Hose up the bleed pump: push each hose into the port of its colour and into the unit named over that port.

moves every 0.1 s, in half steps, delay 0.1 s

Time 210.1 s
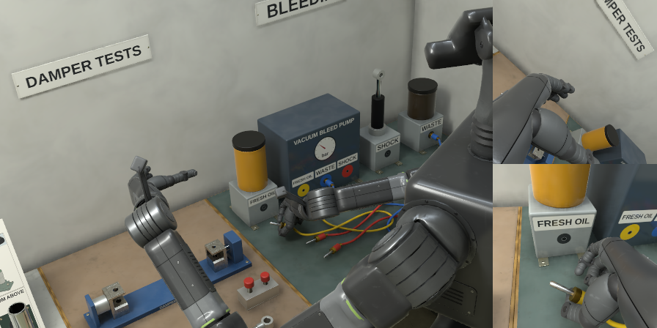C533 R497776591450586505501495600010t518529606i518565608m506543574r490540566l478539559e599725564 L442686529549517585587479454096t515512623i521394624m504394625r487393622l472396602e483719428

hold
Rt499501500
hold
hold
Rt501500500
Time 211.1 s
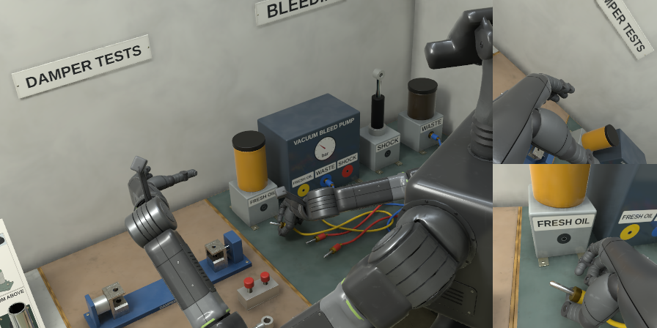C533 R497776591450586505501495600009t518530606i518565608m506543574r490540566l478539559e599725564 L442686529549517585587479454096t515512623i521394624m504394625r487393622l472396602e483719428

hold
hold
hold
hold
hold
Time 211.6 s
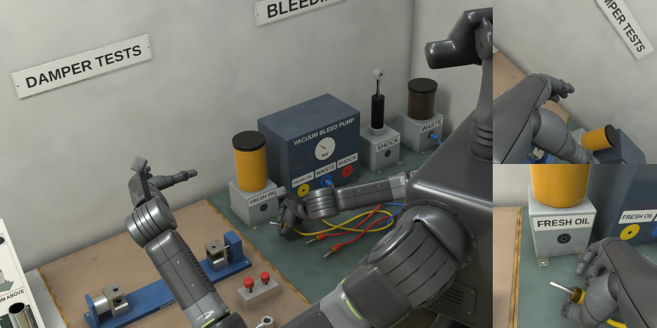C533 R497776591450586505501495600009t518530606i518565608m506543574r490540566l478539559e599725564 L442686529549517585587479454096t515512623i521394624m504394625r487393622l472396602e483719428

hold
hold
hold
hold
hold
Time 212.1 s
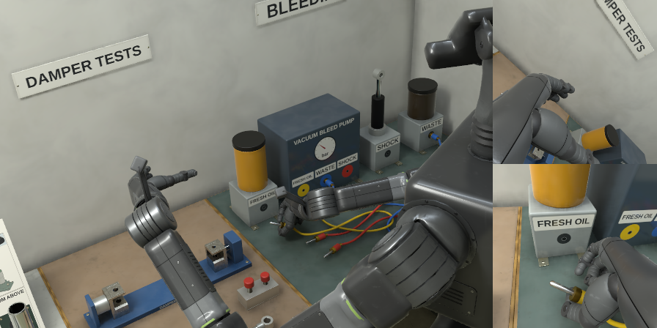C533 R497776591450586505501495600009t518530606i518565608m506543574r490540566l478539559e599725564 L442686529549517585587479454096t515512623i521394624m504394625r487393622l472396602e483719428

hold
hold
hold
hold
hold
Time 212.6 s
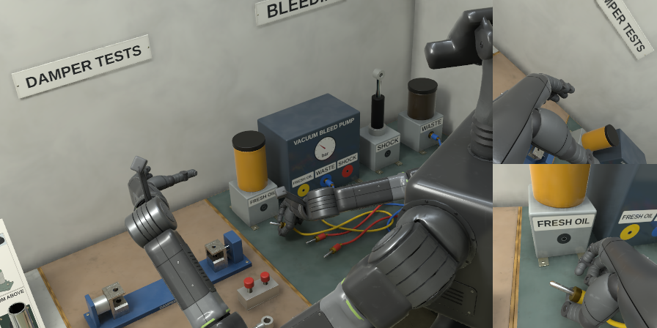C533 R497776591450586505501495600009t518530606i518565608m506543574r490540566l478539559e599725564 L442686529549517585587479454096t515512623i521394624m504394625r487393622l472396602e483719428

hold
hold
hold
hold
hold
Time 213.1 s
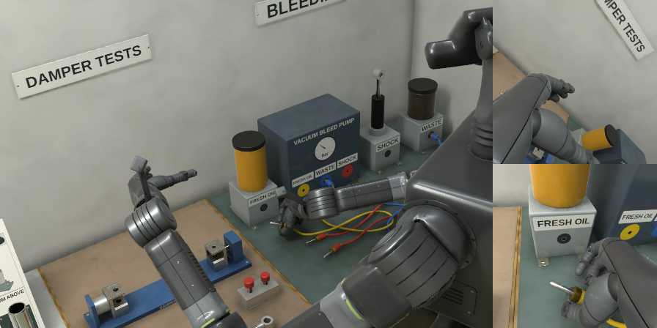C533 R497776591450586505501495600009t518530606i518565608m506543574r490540566l478539559e599725564 L442686529549517585587479454096t515512623i521394624m504394625r487393622l472396602e483719428

hold
hold
hold
hold
hold
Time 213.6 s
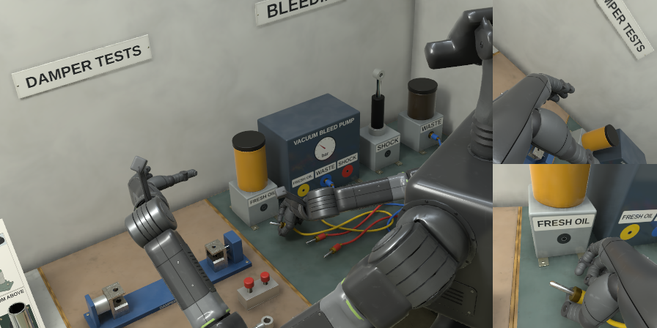C533 R497776591450586505501495600009t518530606i518565608m506543574r490540566l478539559e599725564 L442686529549517585587479454096t515512623i521394624m504394625r487393622l472396602e483719428

hold
hold
hold
hold
hold
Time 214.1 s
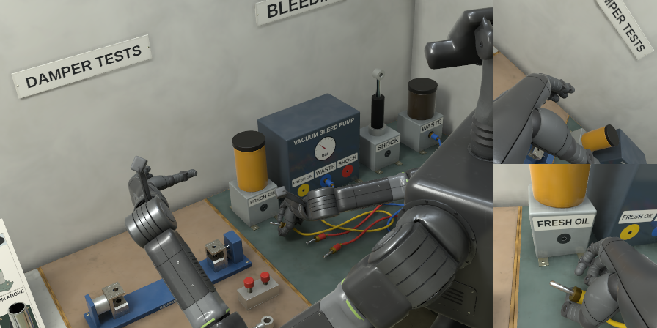C533 R497776591450586505501495600009t518530606i518565608m506543574r490540566l478539559e599725564 L442686529549517585587479454096t515512623i521394624m504394625r487393622l472396602e483719428

hold
hold
hold
hold
hold
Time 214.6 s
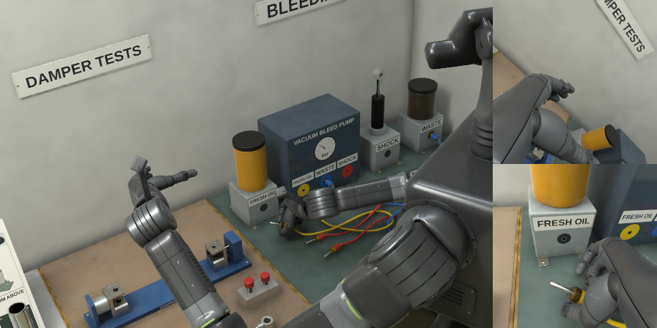C533 R497776591450586505501495600009t518530606i518565608m506543574r490540566l478539559e599725564 L442686529549517585587479454096t515512623i521394624m504394625r487393622l472396602e483719428

hold
hold
hold
hold
hold
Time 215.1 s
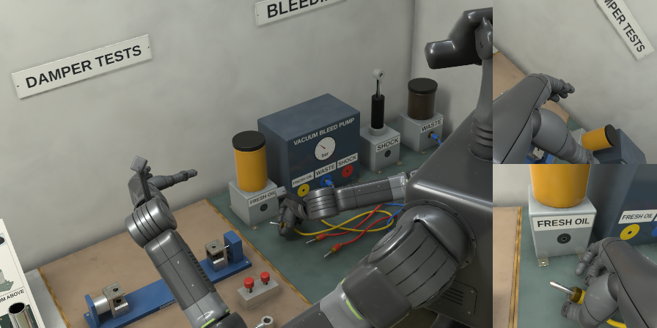C533 R497776591450586505501495600009t518530606i518565608m506543574r490540566l478539559e599725564 L442686529549517585587479454096t515512623i521394624m504394625r487393622l472396602e483719428

hold
hold
hold
hold
hold
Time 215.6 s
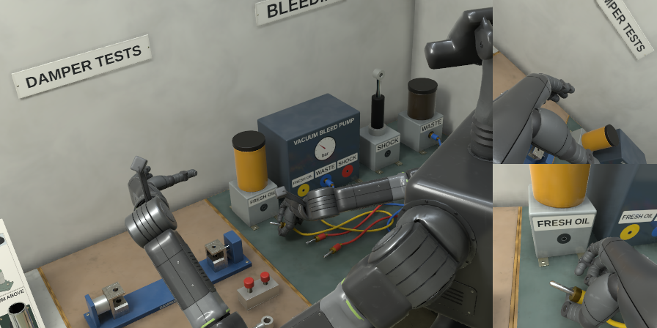C533 R497776591450586505501495600009t518530606i518565608m506543574r490540566l478539559e599725564 L442686529549517585587479454096t515512623i521394624m504394625r487393622l472396602e483719428

hold
hold
hold
hold
hold
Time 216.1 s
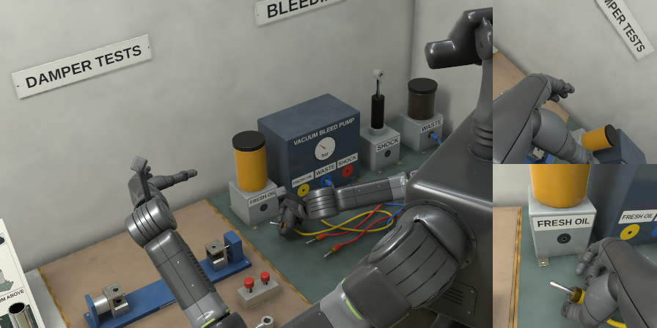C533 R497776591450586505501495600009t518530606i518565608m506543574r490540566l478539559e599725564 L442686529549517585587479454096t515512623i521394624m504394625r487393622l472396602e483719428

hold
hold
hold
hold
hold
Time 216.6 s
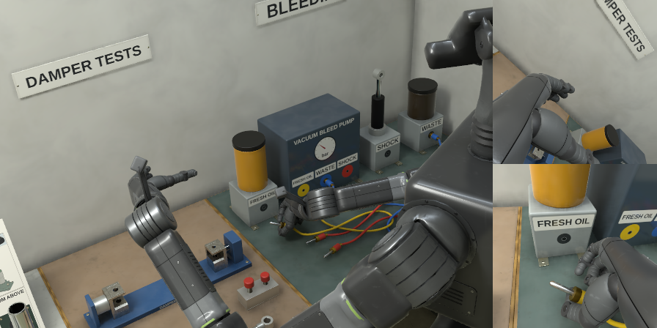C533 R497776591450586505501495600009t518530606i518565608m506543574r490540566l478539559e599725564 L442686529549517585587479454096t515512623i521394624m504394625r487393622l472396602e483719428

hold
hold
hold
hold
hold
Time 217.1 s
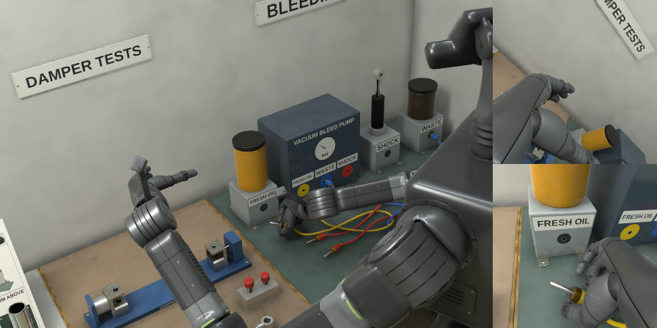C533 R497776591450586505501495600009t518530606i518565608m506543574r490540566l478539559e599725564 L442686529549517585587479454096t515512623i521394624m504394625r487393622l472396602e483719428

hold
hold
hold
hold
R500500498t499495500i499505499
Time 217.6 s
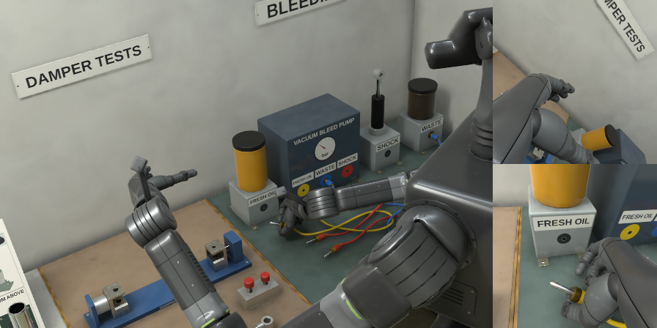C533 R497776591450586505501495600009t518530606i518565608m506543574r490540566l478539559e599725564 L442686529549517585587479454096t515512623i521394624m504394625r487393622l472396602e483719428

R500504496498498500500t498489501i498510499
R499510492494496497500t497487502i498513501
R499518488493494493500t497487502
R496522483491492491500t497491500
R496524481489492491500t499494499
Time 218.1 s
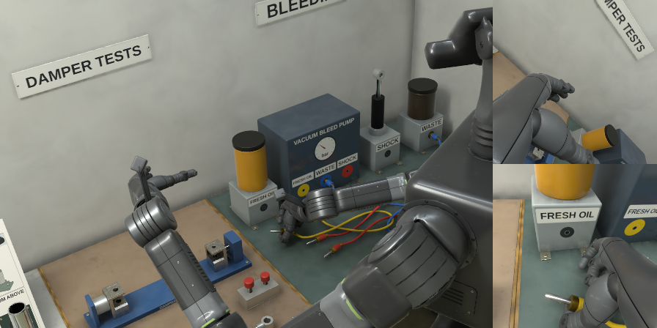C533 R497780588453588500498499600033t514513608i516578609m506543574r490540566l478539559e598725563 L442686529549517585587479454096t515512623i521394624m504394625r487393622l472396602e483719428

R497518488491494493500t501499499
R499510492t502502500
R500504496498498500500t502503500
hold
hold
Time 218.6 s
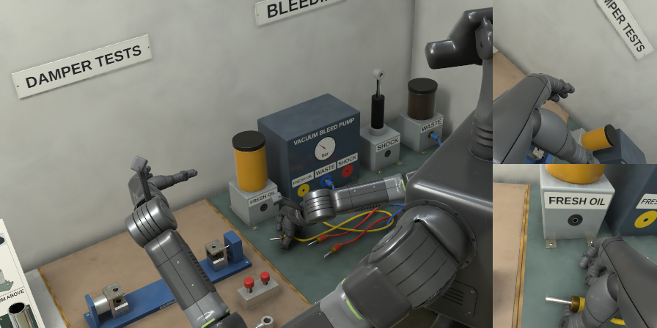C533 R496783587456590495495503600032t516514608i516579608m506543574r490540566l478539559e597725563 L442686529549517585587479454096t515512623i521394624m504394625r487393622l472396602e483719428

Rt500501500
hold
hold
hold
hold
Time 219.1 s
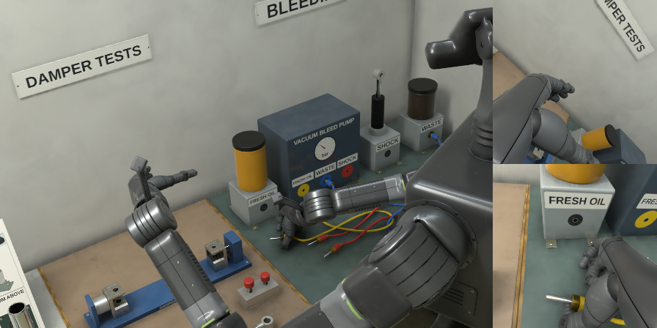C533 R496783587456590495495503600031t516515608i516579608m506543574r490540566l478539559e597725563 L442686529549517585587479454096t515512623i521394624m504394625r487393622l472396602e483719428

hold
hold
Ri499500501
hold
hold
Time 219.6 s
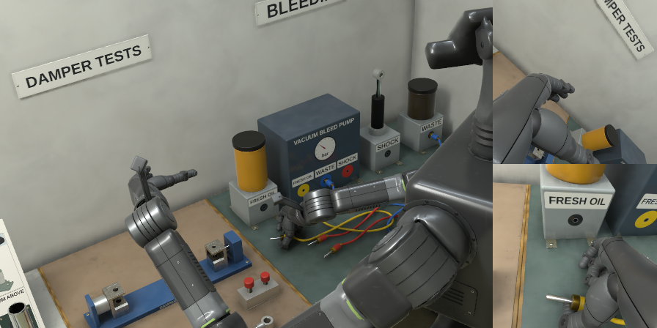C533 R496783587456590495495503600031t516515608i516579608m506543574r490540566l478539559e597725563 L442686529549517585587479454096t515512623i521394624m504394625r487393622l472396602e483719428

hold
hold
hold
hold
hold
